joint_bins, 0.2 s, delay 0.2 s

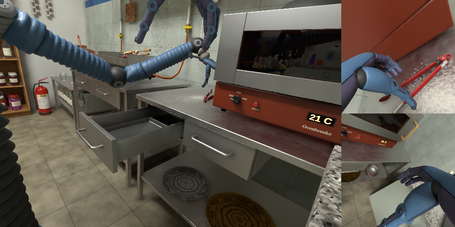R joints 112 18 -87 105 -113 92 -94, 694 126 997, 0 0 -100, 100 0 0, 116, tips 15 -27 139, 23 111 142, 6 111 142, -11 111 137. L joints 48 50 2 73 61 -83 -28, 801 751 810, 6 -3 -100, -96 27 -6, 72, tips 15 3 142, 23 -85 142, 6 -85 142, -11 -85 137. Torso joints 226. Camera 774 -248 977, -17 92 -34, 97 21 7

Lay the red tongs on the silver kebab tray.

128 128 128 128 128 128 128 255 128 128 128 128 128 128 128 128 128 128 128 128 129 128 128 127 128 128 128 159 128 128 128 128 128 128 128 128 128 128 128 128 128
